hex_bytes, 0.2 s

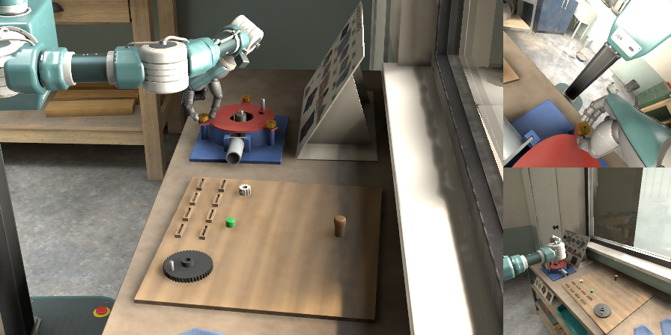R -141 830 1819, -2 100 1, -99 -2 -14, 22, tips 15 27 124, 24 65 125, 6 64 126, -10 40 66, -21 39 60. Base. Camera 906, -1 47 88, 100 3 0

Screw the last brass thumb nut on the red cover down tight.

804801800800800800D2C80181180D8007E380D800812802800800800800800800800800800
